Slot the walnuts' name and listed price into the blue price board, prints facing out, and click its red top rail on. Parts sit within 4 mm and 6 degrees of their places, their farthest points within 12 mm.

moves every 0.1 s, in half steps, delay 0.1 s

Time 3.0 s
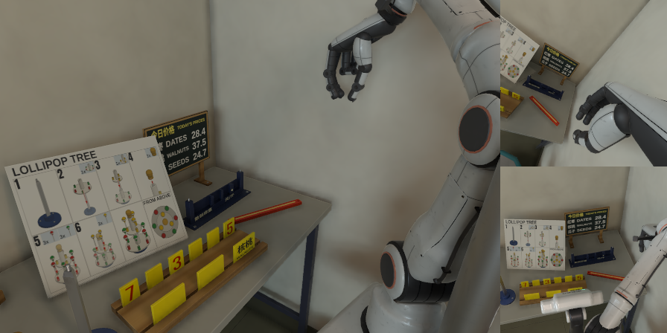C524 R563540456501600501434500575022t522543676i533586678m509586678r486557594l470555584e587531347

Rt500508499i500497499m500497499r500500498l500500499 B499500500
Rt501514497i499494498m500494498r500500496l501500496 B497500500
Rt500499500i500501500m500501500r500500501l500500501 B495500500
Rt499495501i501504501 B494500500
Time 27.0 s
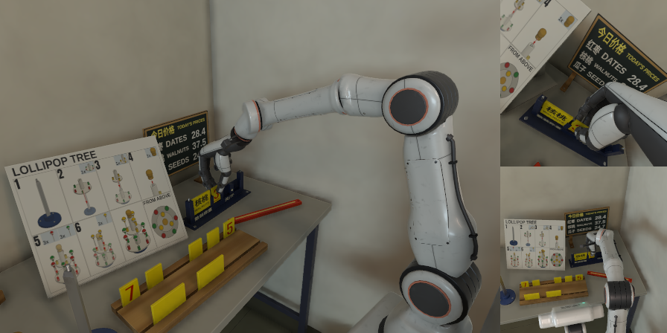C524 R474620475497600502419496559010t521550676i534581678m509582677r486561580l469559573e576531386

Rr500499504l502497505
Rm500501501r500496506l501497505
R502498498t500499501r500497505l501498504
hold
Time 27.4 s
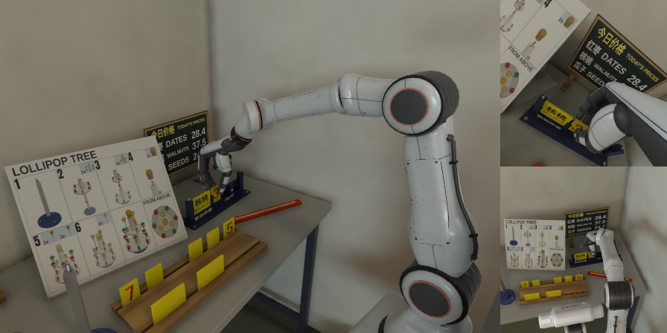C524 R474619475497600502419496559019t521546676i534587678m509587677r486558588l470555580e576531386

Rr500501502l501501502
Rr500501502
Rr500501502l500501502
hold
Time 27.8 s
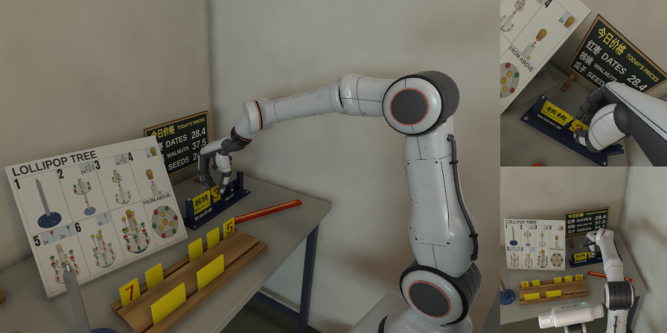C524 R474619475497600502419496559021t521545677i534587678m509587678r486557593l470555583e576531386

hold
hold
hold
hold
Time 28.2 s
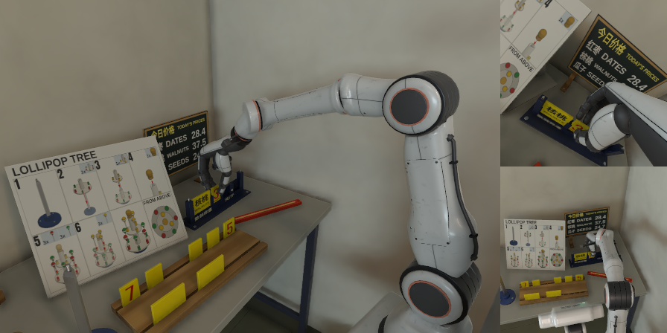C524 R474619475497600502419496559021t521545677i534587678m509587678r486557594l469556584e576531386

hold
R502482498
R502462496
R499446486
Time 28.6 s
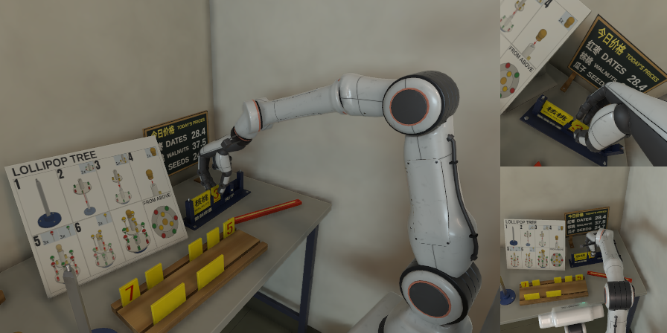C524 R474619475497600502419497559021t521545677i534587678m509587678r486557594l469556584e576531386

R496444470
R492458439500502500500
R490478411
R487494395498502498500
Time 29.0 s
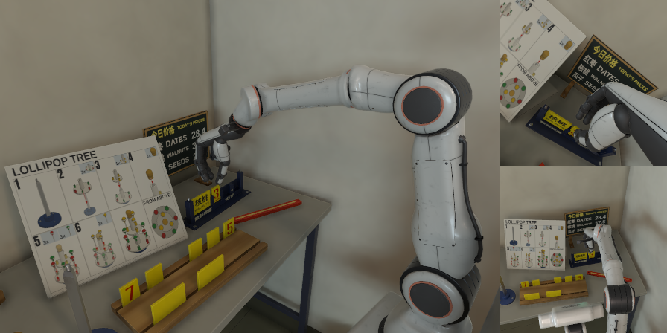C524 R473608468497600502420496559021t521545677i534587678m509587678r486557594l469556584e579530381

R485498397
R483500397
R481500398498500498500
R479500398
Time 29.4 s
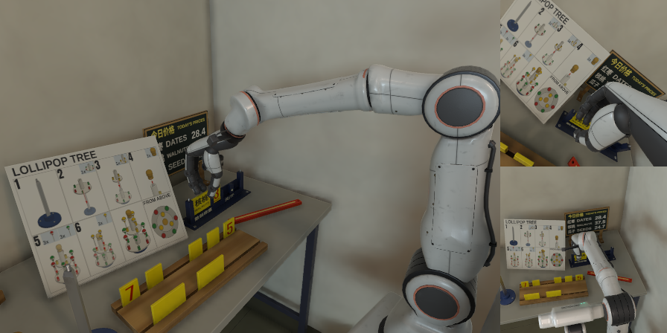C524 R469608445498600502420497560021t521545677i534587678m509587678r486557594l469556584e586528372

R475502396
R471502398498502498500
R467500401
R463500401
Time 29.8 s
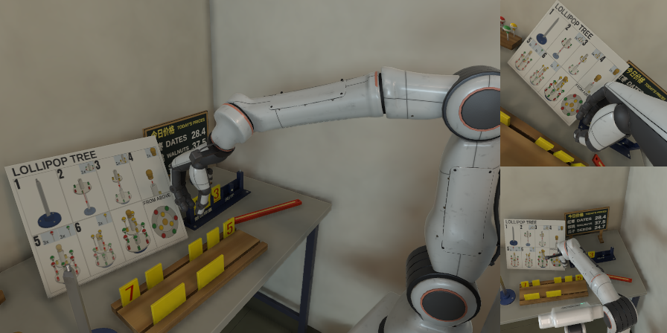C524 R464608424499600502421497561021t521545677i534587678m509587678r486557594l469556584e589527369

R461500405496500500500
R454500407
R450502406496502498500
R450502408
